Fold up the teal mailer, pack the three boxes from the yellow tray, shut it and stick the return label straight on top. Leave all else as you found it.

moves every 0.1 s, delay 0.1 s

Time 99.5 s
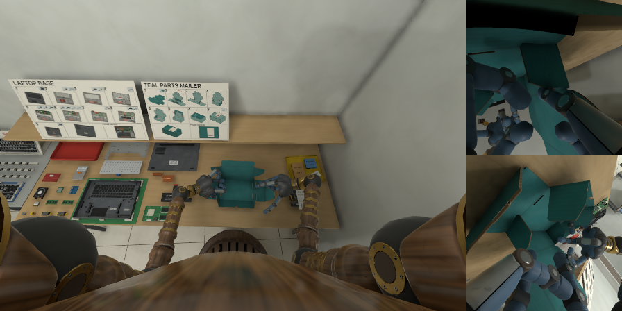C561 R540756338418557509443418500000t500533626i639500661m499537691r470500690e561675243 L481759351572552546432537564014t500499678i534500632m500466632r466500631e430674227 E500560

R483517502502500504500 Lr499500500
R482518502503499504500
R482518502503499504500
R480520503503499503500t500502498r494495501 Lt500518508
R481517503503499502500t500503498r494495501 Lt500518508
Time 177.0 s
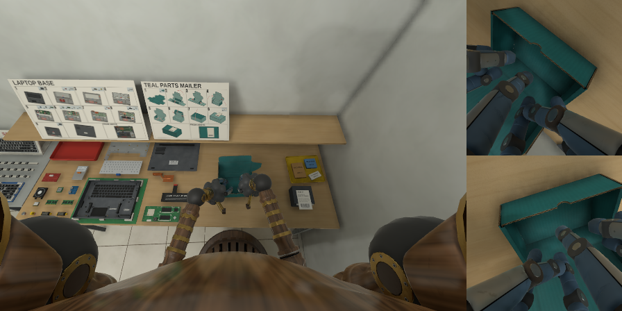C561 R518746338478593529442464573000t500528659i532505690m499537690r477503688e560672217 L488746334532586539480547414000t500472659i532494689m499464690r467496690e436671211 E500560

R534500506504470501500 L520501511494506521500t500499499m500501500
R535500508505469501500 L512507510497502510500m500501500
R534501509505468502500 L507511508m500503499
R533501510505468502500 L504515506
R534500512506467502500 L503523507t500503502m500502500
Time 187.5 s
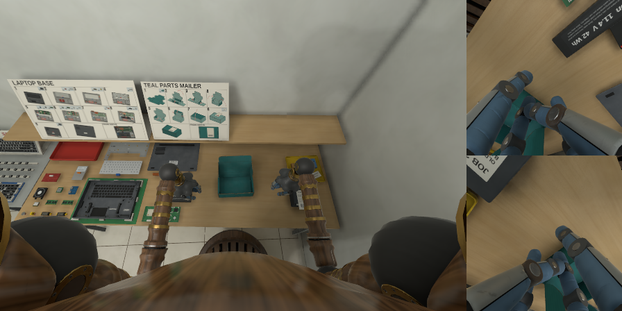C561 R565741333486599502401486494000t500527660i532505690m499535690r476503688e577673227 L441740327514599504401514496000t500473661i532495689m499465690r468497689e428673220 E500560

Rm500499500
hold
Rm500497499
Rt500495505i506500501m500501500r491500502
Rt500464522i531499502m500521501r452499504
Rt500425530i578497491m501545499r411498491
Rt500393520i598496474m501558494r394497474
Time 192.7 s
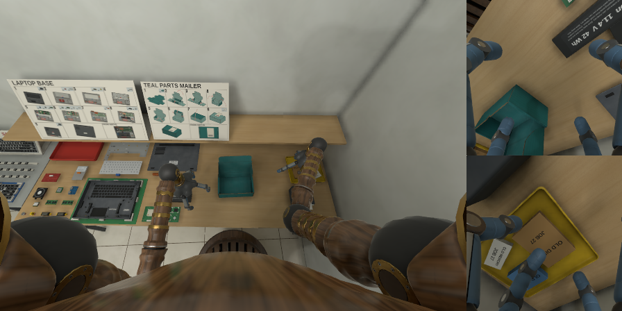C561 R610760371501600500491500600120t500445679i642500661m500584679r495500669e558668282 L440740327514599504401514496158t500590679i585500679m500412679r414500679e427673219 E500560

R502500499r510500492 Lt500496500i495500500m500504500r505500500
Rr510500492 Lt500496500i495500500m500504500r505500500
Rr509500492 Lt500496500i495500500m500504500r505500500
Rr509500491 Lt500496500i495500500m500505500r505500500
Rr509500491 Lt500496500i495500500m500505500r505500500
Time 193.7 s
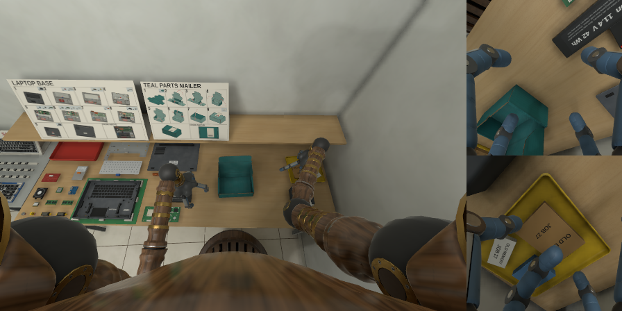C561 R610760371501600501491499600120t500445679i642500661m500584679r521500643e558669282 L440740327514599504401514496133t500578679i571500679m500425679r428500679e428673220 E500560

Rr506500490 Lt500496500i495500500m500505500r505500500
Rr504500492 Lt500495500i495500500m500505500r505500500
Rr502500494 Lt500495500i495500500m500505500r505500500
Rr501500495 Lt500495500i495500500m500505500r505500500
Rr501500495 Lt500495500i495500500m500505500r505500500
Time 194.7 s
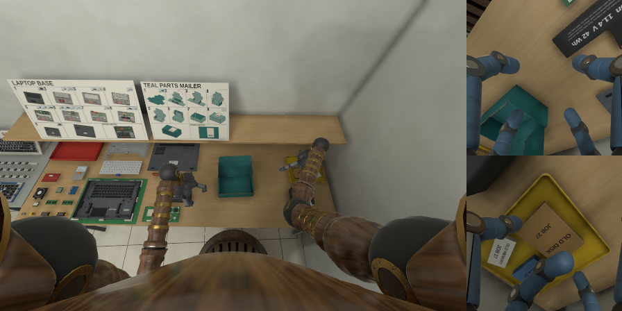C561 R610760371501600501491499600120t500445679i642500661m500584679r527500625e558668282 L440740327514599504401514496105t500564679i558500679m500439679r441500679e428673220 E500560

R500501499 Lt500495500i495500500m500505500r505500500
R499507499r500500497 Lt500495500i495500500m500505500r505500500
R498513500500499500500r500500497 Lt500495500i495500500m500506500r505500500
R498516500r500500497 Lt500495500i495500500m500506500r505500500
R498515500500499500500r500500497 Lt500495500i495500500m500506500r505500500
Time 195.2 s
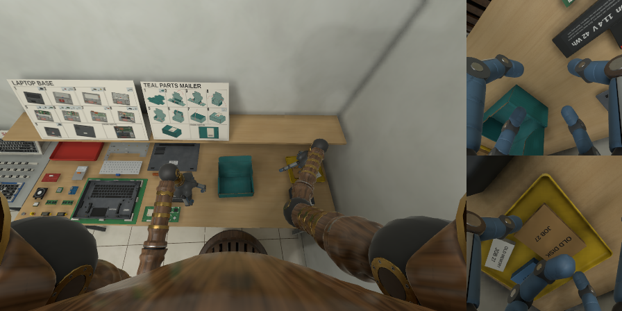C561 R610765372501600500490500600120t500445679i642500661m500584679r527500620e559668284 L440740327514599504401514496089t500555679i550500679m500447679r449500679e428673220 E500560

R499508500r499500497 Lt500495500i495500500m500506500r505500500
Lt500495500i495500500m500506500r505500500
Rr499500497 Lt500495500i495500500m500506500r505500500
Rr499500497 Lt500495500i495500500m500506500r505500500
Rr500500497 Lt500495500i495500500m500506500r505500500
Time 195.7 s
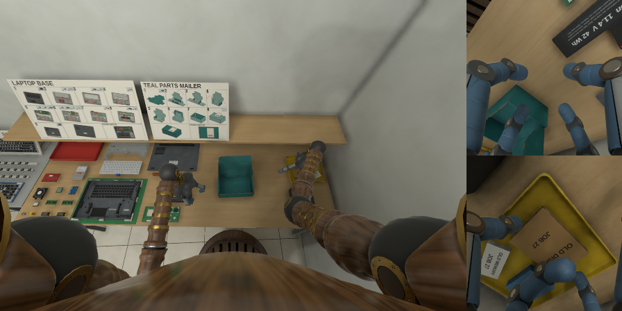C561 R610768372501600500490500599120t500445679i642500661m500584679r526500615e559668284 L440740327514599504401514496072t500547679i543500679m500456679r457500679e428673220 E500560

R499499499r500500498 Lt500495500i495500500m500506500r505500500
Lt500495500i495500500m500506500r505500500
Lt500495500i495500500m500506500r505500500
R500503499 Lt500495500i495500500m500506500r505500500
R500507499 Lt500495500i495500500m500506500r505500500
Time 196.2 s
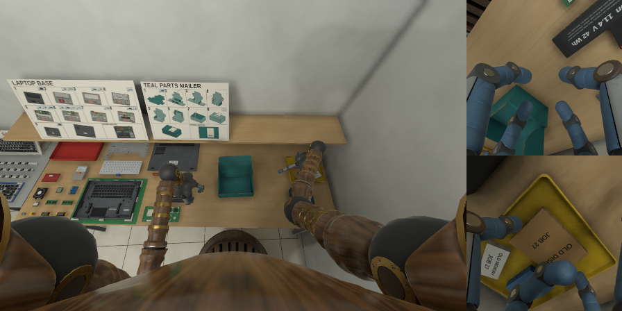C561 R609768372501600500490500599120t500445679i642500661m500584679r526500614e559668285 L440740327514599504401514496057t500540679i537500679m500463679r463500679e428673220 E500560

R500509499 Lt500495500i495500500m500506500r505500500
R500510499 Lt500495500i495500500m500506500r505500500
R500507499 Lt500495500i495500500m500506500r505500500
Lt500495500i495500500m500506500r505500500
Lt500495500i494500500m500506500r505500500
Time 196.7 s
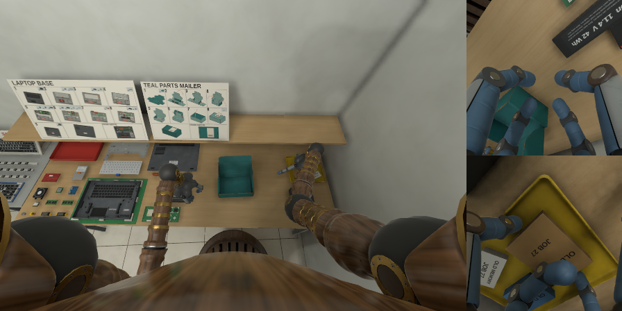C561 R610772372501600500490500599120t500445679i642500661m500584679r526500614e560667286 L441740327514599504401514496039t500532679i529500679m500473679r471500679e428673220 E500560

Rt500501500 Lt500495500i494500500m500506500r506500500
Lt500495500i494500500m500506500r506500500
Lt500495500i494500500m500506500r506500500
Lt500495500i494500499m500507499r506500499
Rt500503500m500490500 Lt500495500i494500499m500507499r506500499
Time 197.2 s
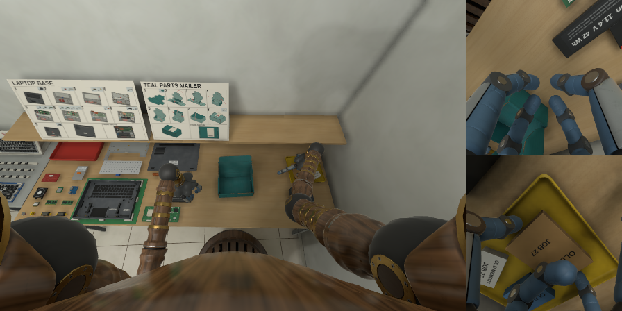C561 R610772372501600500490500599119t500445679i642500661m500584679r526500614e560667286 L441740327514599504401514496023t500524679i520500679m500481680r479500679e428673220 E500560

Rt500507501 Lt500495500i494500500m500507499r506500500
Rm500490500 Lt500495500i495500500m500506500r505500500
Rm500491500 Lt500495500i495500500m500505500r505500500
Rm500491500 Lt500495500i494500500m500505500r506500500
Rm501490500 Lt500495500i495500500m500506500r505500500
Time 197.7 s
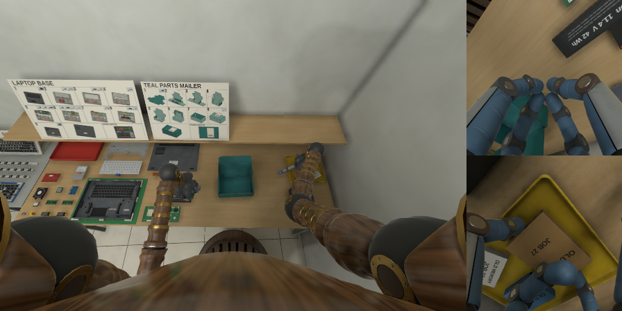C561 R610772372501600500490500599106t500449680i642500661m500575679r526500614e560667287 L441740327514599504401514496008t500516679i514500679m500489680r486500679e428673220 E500560

Rt500503500 Lt500495499i494500499r506500499
Rm501490500 Lt500494500i493499499r507499499
Lt500494500m500504498
Rm500491500 Lt500494499i494499498r507499498
Rm499491500 Lt500496498i492500496m500507496r508500496
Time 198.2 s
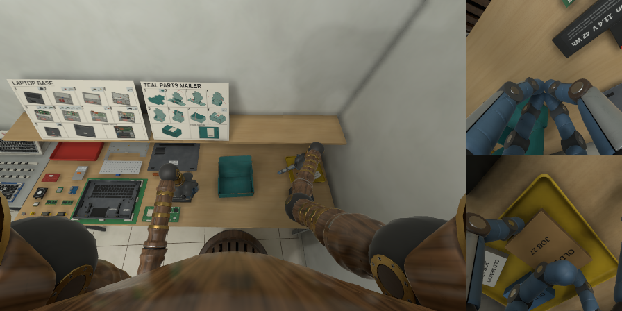C561 R610772372501600500490501599106t500448681i642500661m501574679r526500614e560667287 L441740327514599504401514496003t500512681i512500682m500489682r488500682e428673220 E500560

Lt500494496i489500494m500510494r511500494
Rm498491499
R499500498 Lt500494497m500510495
R500495498 Li491501495m500509495r510500495
R500488499 Lr509501495
R500480499m501492500
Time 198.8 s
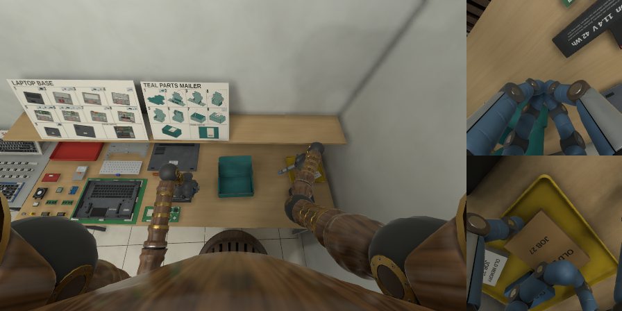C561 R609769372501600500490500599106t500447681i642500661m499573679r526500614e559667285 L440740327514599504401514496002t500511680i511500681m500490681r489500681e428673219 E500560

R496475497500499500500m502492500
R485471493500495499500 Lt500495497i491501495
R472469487500491499500 Lr509501495
R460471479500486499500 Lm499508495
R455475474500482499500 Li492501495
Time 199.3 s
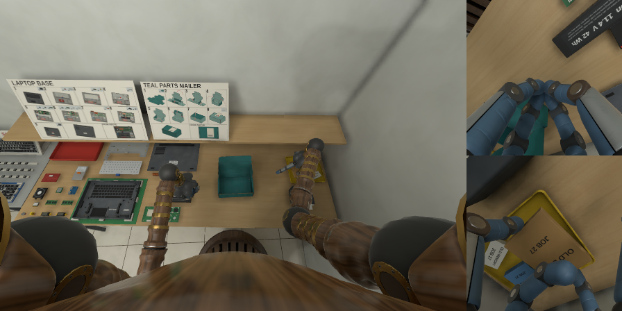C561 R598754366504600501477500597106t500447681i642500661m500573679r526500614e557672269 L440740326514599504401514496002t500512680i511500681m500490681r489501681e428673219 E500560

R457483472500479500500 Li492502495
R461490471500477501500 Lm500508496r508501495
R463494470499474501500 Lt500495497
R463496469499472500500 Li492501496m500507496
R462497469500471500500 Lr508502496
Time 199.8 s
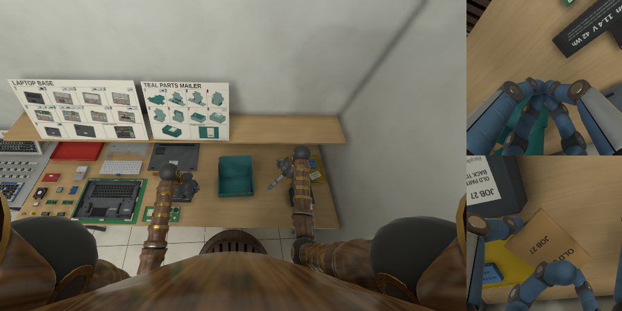C561 R574748349504600504431500573106t500447681i642500661m501573679r526500614e564675245 L440740327514599504401514496002t500512680i511501680m500490680r488501680e428673220 E500560

R461498469500469501500
R459499469501467501500e522496470 Lt500495497
R457500469501467500500
R457501471501469500500 Li493501496
R455500475502472500500 Lt500496497
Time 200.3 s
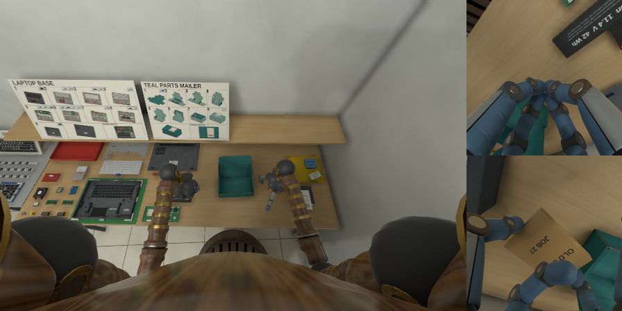C561 R553748335503600507403501526106t500447681i642500661m501573679r526500614e575673228 L441740327514599504401514496002t500512680i511501680m500490680r489501681e428673221 E500560

R450499480502478501500 Lm500506496r507501496
R447498486502484501500
R447497494502488501500 Li493501496
R449497501502492501500
R453499507
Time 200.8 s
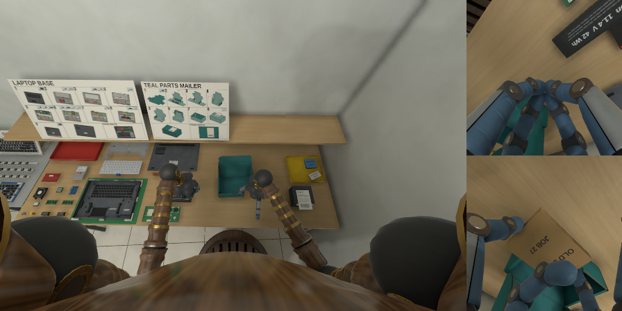C561 R522747330499599512400500495106t500447681i642500661m501573679r526500614e575673230 L441740327514599504401514496003t500512679i511501680m500490679r489501680e428673221 E500560

R458500511
R464500513
R470500515 Lr506500496
R477502518 Li494501496
R484504519
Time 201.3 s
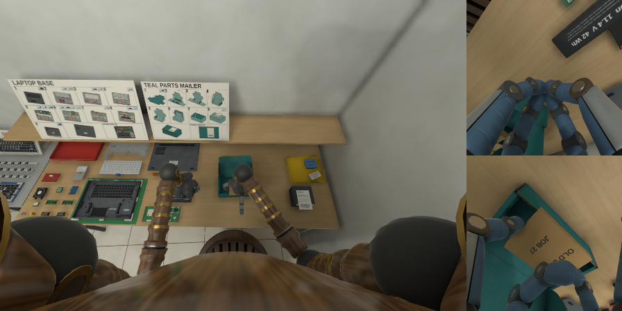C561 R506748338500599512400500496106t500447681i642500661m501573679r526500614e563675242 L441741327514599504401514496003t500512679i511501680m500490679r488501680e428673220 E500560

R490507517 Lt500496498m500505497
R495511513 Li494500497
R499517507500500500500
R500522502 Lt500500499i500500499m500500499r500501499
R501527500499500500500 Lt500498499i499501499r501501499
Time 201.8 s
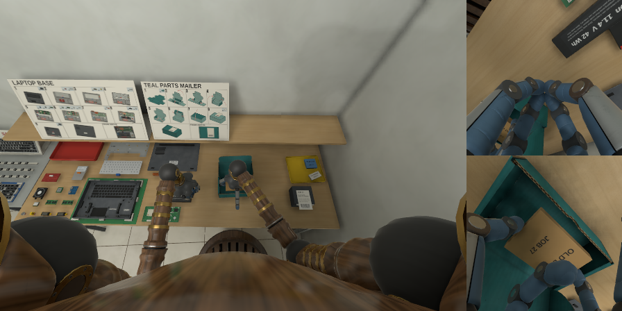C561 R503757344500599511400500495106t500447681i642500661m501573679r526500614e558675248 L441741327514599504401514496003t500512679i512501680m500489679r488501680e428673220 E500560

R501529500
R500526500499500501500 Lt500498500m501502500
R500521499498499501500 Lm500502500
R501514499 Lt500497499i497501499
R500508499499500500500 Li502501499m501502499r498501499
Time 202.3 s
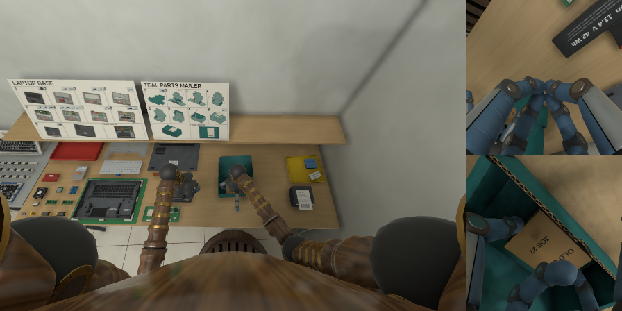C561 R503770344499600508400500495106t500447681i642500661m501573679r526500614e555675251 L441741327514599504401514496004t500513680i513501680m500489680r487501680e428673220 E500560

R500504499
R501502499 Lt500497499i501501499
Lt500497499i502501500r497501500
Li502501500r497501500
Lt500500498i499501498m501502498r501501498
